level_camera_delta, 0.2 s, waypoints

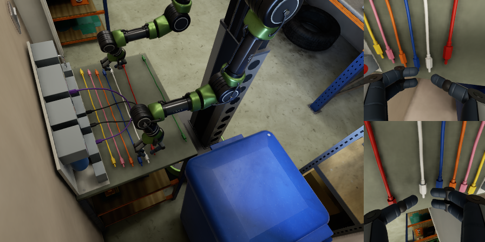R -234 1050 963, -30 95 10, -86 -22 -46, 22, tips 0 -20 130, 12 19 131, -12 19 131. L -12 1034 465, -17 95 -28, 94 24 23, 22, tips 0 20 130, 12 -19 130, -12 -19 131. Base. Camera 1084, 12 84 53, 99 -14 0

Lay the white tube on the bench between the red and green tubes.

R504521497505498491501t500500500i500500500m500500500 L498519505503519489500t500500500i500500500m500500500
